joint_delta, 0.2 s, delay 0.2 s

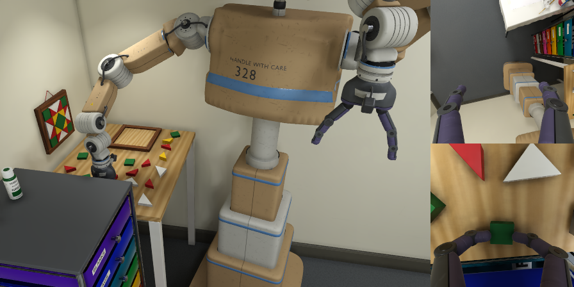R joints 39 58 -73 66 -54 -12 -3, 304 -500 8, 0 0 -100, -6 100 0, 33, tips 0 -26 130, 0 24 131. L joints 137 22 -122 86 -84 44 -127, 410 257 480, 0 0 -100, 0 -100 0, 126, tips 0 75 146, 0 -74 147. Torso joints 655. Base. Camera 1058 190 840, -80 -29 -53, -36 93 3

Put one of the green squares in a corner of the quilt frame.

R489579520629471483551485t500506498i500491497 L501501501502500500501500 B500500500
